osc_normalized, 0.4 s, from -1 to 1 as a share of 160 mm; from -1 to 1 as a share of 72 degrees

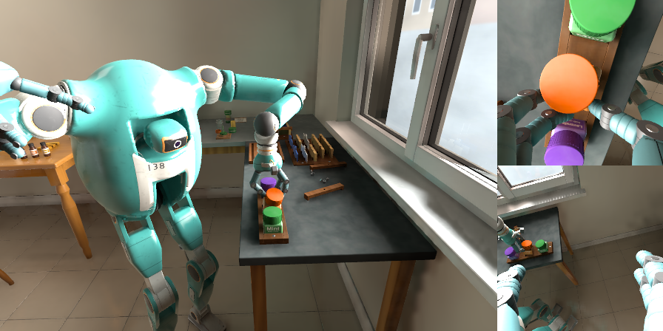R 317 -264 428, 57 52 -64, 59 -80 -12, 126, tips 0 -75 146, 12 74 147, -12 74 147. L 329 232 78, 0 2 -100, -59 -80 -2, 28, tips 0 18 141, 12 -39 147, -12 -14 142. Base. Camera 828 -333 523, -66 63 -41, 71 70 -5

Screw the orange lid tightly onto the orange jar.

[0.000, 0.000, 0.000, 0.000, 0.000, 0.000, -1.00, 0.000, 0.000, 0.000, 0.000, 0.000, 0.000, 0.000, 0.000, 0.000, -0.004, 0.008, -0.003, 0.004, 0.004, -0.608, 0.77, 0.000, 0.003, 0.000, 0.000, -0.007, 0.001, 0.000, -0.010, 0.004, 0.002, -0.001, -0.001]
